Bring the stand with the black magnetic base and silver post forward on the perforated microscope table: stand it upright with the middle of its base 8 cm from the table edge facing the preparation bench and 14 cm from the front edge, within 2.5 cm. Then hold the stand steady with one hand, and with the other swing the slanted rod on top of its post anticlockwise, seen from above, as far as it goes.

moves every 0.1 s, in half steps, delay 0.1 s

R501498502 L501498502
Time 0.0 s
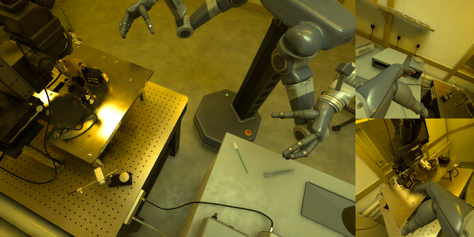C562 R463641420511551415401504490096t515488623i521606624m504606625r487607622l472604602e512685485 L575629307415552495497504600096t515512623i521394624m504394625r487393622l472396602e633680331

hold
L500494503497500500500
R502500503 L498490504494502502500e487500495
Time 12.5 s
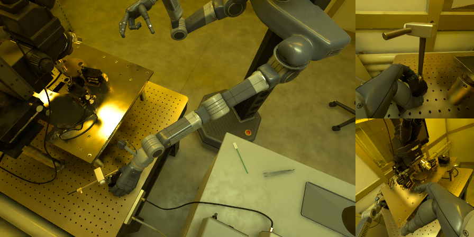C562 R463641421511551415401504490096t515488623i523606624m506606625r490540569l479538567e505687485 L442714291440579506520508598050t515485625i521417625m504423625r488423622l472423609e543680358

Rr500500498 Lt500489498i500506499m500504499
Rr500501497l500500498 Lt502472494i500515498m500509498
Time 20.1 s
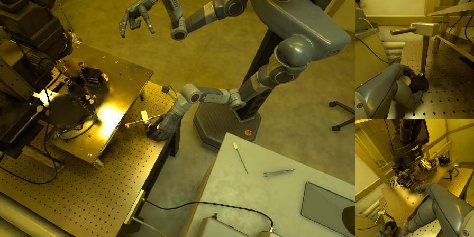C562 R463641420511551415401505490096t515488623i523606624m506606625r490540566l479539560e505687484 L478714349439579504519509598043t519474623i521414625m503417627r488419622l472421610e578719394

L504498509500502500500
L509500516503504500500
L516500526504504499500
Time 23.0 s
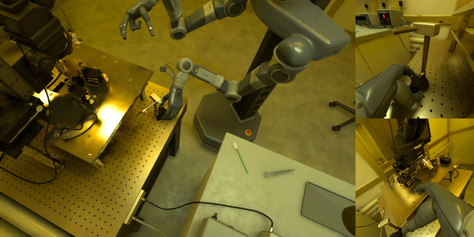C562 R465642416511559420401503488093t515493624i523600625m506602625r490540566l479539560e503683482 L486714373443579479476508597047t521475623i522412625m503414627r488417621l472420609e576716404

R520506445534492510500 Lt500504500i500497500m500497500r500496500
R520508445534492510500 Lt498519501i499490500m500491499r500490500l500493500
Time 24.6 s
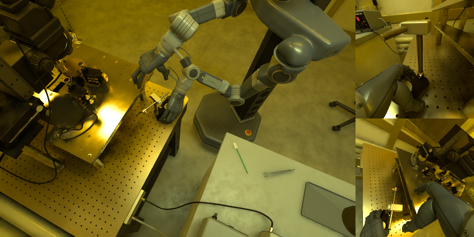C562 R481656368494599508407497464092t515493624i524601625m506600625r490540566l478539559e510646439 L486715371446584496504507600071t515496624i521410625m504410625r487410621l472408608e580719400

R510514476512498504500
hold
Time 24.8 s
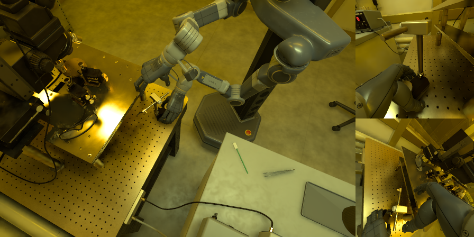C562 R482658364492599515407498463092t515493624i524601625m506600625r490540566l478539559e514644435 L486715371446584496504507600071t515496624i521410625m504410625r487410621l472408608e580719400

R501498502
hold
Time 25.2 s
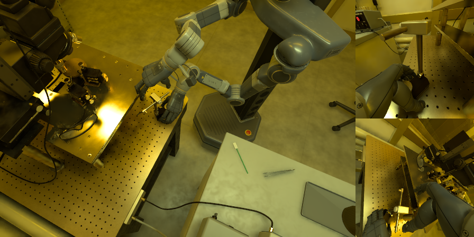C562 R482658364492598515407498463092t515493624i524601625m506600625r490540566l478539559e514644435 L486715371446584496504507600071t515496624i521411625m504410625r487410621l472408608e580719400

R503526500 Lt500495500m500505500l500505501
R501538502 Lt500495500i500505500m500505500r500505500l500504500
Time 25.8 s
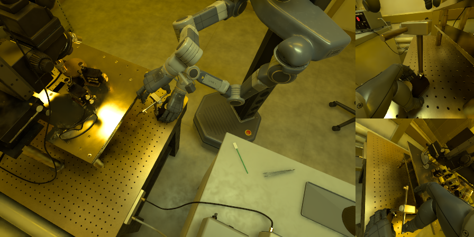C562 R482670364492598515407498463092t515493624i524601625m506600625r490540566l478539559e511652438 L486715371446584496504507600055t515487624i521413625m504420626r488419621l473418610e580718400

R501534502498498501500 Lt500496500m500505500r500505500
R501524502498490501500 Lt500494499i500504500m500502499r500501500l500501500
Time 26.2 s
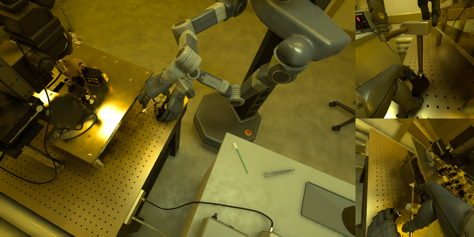C562 R482677363490599514409497458092t515493624i524601625m506600625r490540566l478539559e510657441 L486715371447584496504508600052t516485624i521414625m504421626r488422621l473421610e580719400

R502500506500464500500 L500500500500512500500t503460487i500522498m501512497
R503498508500462500500 L500500500501514502500t502459486i500525497m501515497r499502500l500501500
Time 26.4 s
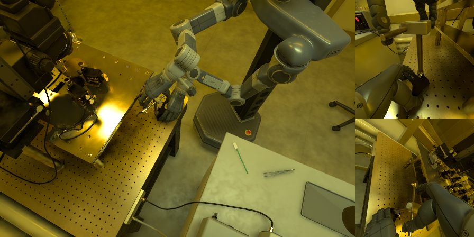C562 R482677364489598513415497447093t519493624i522601625m506600625r490540566l478539559e508659444 L486715371447585497507508599049t517482624i520415625m504422625r488422621l473421610e581719399

R505500507500460500500t493500500e481514535 L499500498501514502500m501515496r499504501l500503500
R506500505500458500500i503498501e481510535 Lt499460485
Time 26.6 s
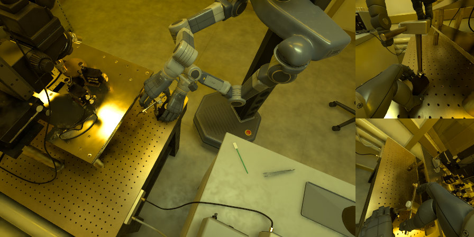C562 R482677364487599512422498437093t528493624i519602625m506600625r490540566l478539559e506660447 L486715371446584499511508599049t519482625i520415625m504422625r488423621l473421610e582719399

R508500504500454500500t486499500i507497501m501500500 L498500501t498459485i501525496r500501501
R509500506500450500500t480498500i509496501
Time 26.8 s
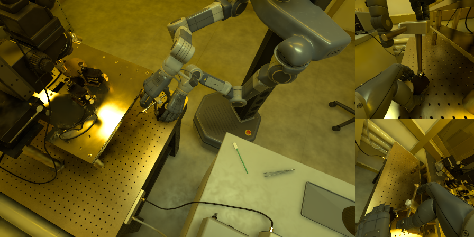C562 R482677365487599510430498429092t534494624i516603624m505600625r490540566l478539559e504661450 L487715371447585499512509599048t520482625i519415625m504423625r488424621l473423609e582720399

R511500505500450503500t476498500i511495502
R511500505500448503500t474497500i512495502 Lt496459485
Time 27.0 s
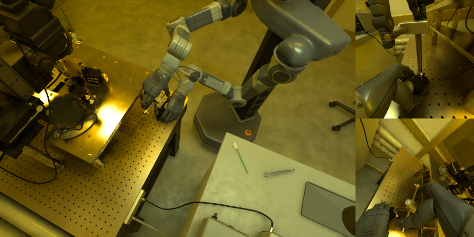C562 R482677365486599509440498420092t535495624i516602624m505600625r490540566l478539559e503662452 L486715371447585499512509599048t520482625i519415625m504423625r488424621l473424610e582720399

R509500506498446501500t471498499i512495502
R509500506498446501500t470498499i512494502m501500500
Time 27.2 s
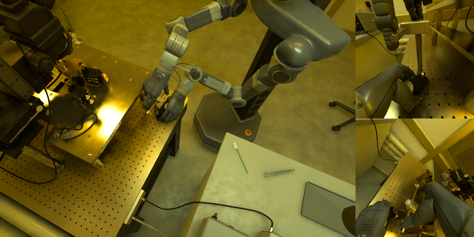C562 R482677365484598507452498412093t533493624i517602625m506600625r490540566l478539559e503664455 L486715371447585499512509599048t520482625i519415625m504423625r488424621l473424610e582720399

R507502507498448501500t468499498i513494502
R507502507500448500500t468500497 Lt495459485m501514497
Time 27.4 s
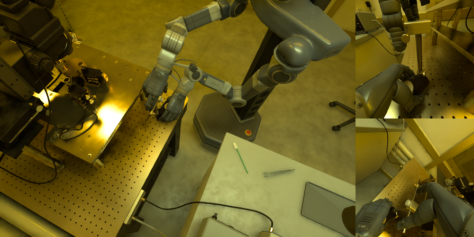C562 R482677366483598504466497406093t529493624i518602625m506600625r490540566l478539559e502665457 L486715371447585499512509599048t519482625i519415625m504423625r488424621l473424610e582720399

R506500508500448500500t468501497i513493501
R504500509501446502500t467502496 Lt494459485
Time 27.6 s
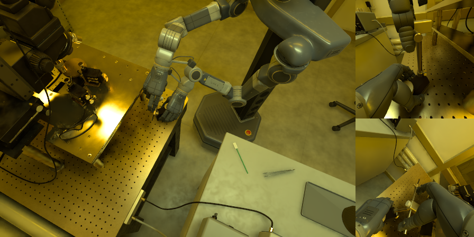C562 R483677366483599501479497402094t524492624i520602625m506600625r490540566l478539559e502666458 L486715371447585499512509599048t519482625i519415625m503423625r488424621l473424610e582720399

R503500508501448502500t469502496
R503500508503452500500i512494501
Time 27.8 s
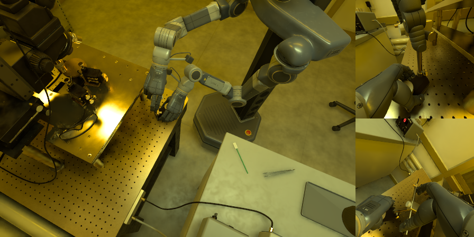C562 R483677366482598498494496400094t522492624i521600625m506600625r490540566l478539559e502667459 L486715371447585499512508599048t519482625i519415625m503423625r488424621l473424610e582720399

R503500508503460500500t470503495i512494501 Lt493459485
R502500506503470500500t471504495
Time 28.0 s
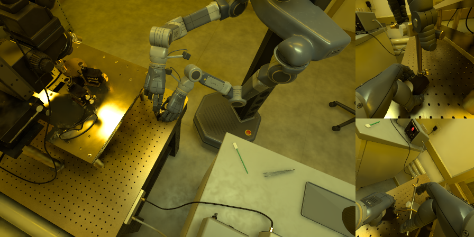C562 R483677367483598495505496400094t520491624i523600625m506600625r490540566l478539559e502667459 L486715371447584499512508599049t519482625i519415625m503423625r488424621l473424610e582719399

Rt470504495i512494501e499490498
hold
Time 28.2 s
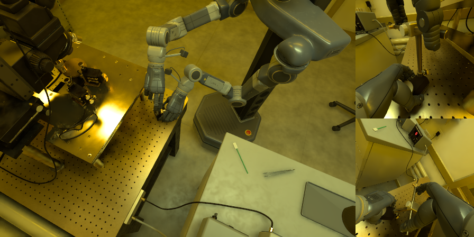C562 R483677367483598494509495400093t522492624i522600625m506600625r490540566l478539559e501667459 L486715371446584499512508599049t518482625i519415625m503423625r488424621l473424610e582719399

Rt470503496 Lt492459484i502525496
Rt472503497
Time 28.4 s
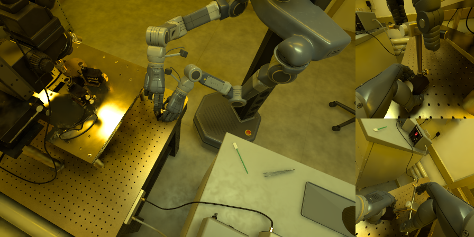C562 R483677367484598494508495400093t522492624i522601625m506600625r490540566l478539559e501667460 L486715371446584499512508599049t518482625i519415625m503423625r488424621l473424610e582719399

R505500504504478502500i513493502
R503500505504476502500
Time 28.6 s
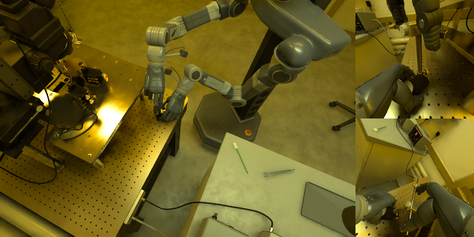C562 R483677367483598494509495400094t522492624i522601625m506600625r490540566l478539559e501667460 L486715371446584499511508599049t518482625i519415625m503423625r488424621l473424610e582719399

R506500505506476501500
Rt468504496 Lt491459484
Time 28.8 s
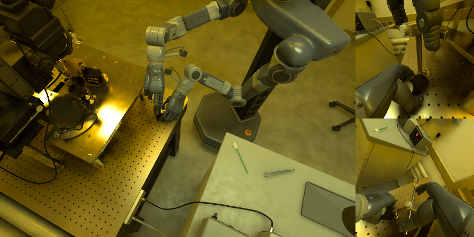C562 R482677367483598494511496401094t525492624i522601625m506600625r490540566l478539559e501666459 L486715371446584499511508599049t518483625i519415625m503423625r488424621l473424610e582719399

R508502504503490500500 L500500500501502502500
R510502503503504500500i514491501 L498500501501496502500
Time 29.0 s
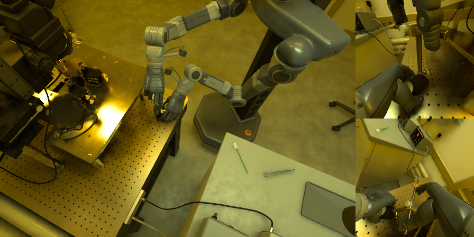C562 R482677367484598495510496401094t524492624i523601625m506600625r490540566l478539559e501666459 L486715371446584499511508599049t518483624i519415625m503423625r488424621l473424610e581719399

R511500502503514500500t468504496 L501500502503494500500
R512500499504516502500t471504496 L501500502502494499500
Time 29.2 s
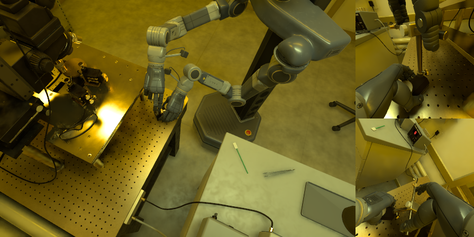C562 R483677367483598495501495400093t518492624i526600626m506600625r490540566l478539559e501667460 L486715371446584497506508599049t516482624i520415625m503422626r488423622l473424610e580719400

R510500500506506501500 L501500502500498500500
Ri508493500
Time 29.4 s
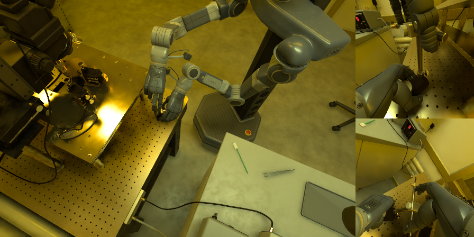C562 R483677367483598496491495401093t510492623i529599626m506600625r490540566l478539559e501667460 L486715372447585495503507600048t514482624i520415625m503422626r488423622l473424610e579718400

R507500500506490501500t483505497i506494500
Rt484505498i505495501
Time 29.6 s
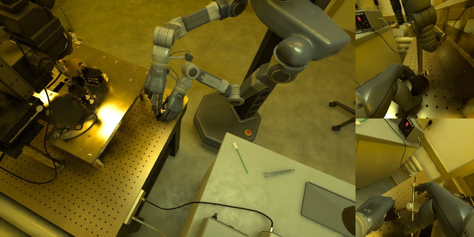C562 R483677367483599497490495401092t509492623i529598625m506600625r490540566l478539559e501667460 L486715372446584496503507600048t514482624i520415625m503422626r488424622l473424610e579718400

R506498501t485505498i504496501 Lt498467490i501520498m502513497
R506496501506498501500t486505498i504496501 Lt497487498i501508500m501505499r500501500
R507494500506506501500t487505499 Lt500501500i500499500m500499500r500499500l500499500
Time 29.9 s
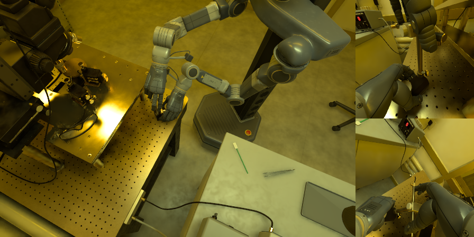C562 R483677367483599497490495401092t509492624i528599626m506600625r490540566l478539559e502667459 L486715372447584496503507600049t514482624i520415625m504422626r488424622l473424610e580718400

R504492499506510501500t490505499 Lt499502500i500498500m499498500r500498500l500498500
R502488499504512502500t493505500 Lt499503500i500497500m500497500r500496500l500496500
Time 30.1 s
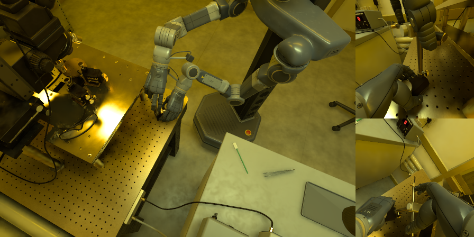C562 R484676367483599499485496401091t505493623i529598626m506600625r490540566l478539559e502666459 L486715371447584496504507600052t515484624i520414625m503420626r488424622l473423610e580718400

R503466500503508500500t495504500i502498500e497470492 L502500499t499503500i500497500m500496500r500494500l500495500
R503442500501504502500t498503500i500499500e495452489 L503498500500500500500t500514499i500489500m500490500r499486500l500491500
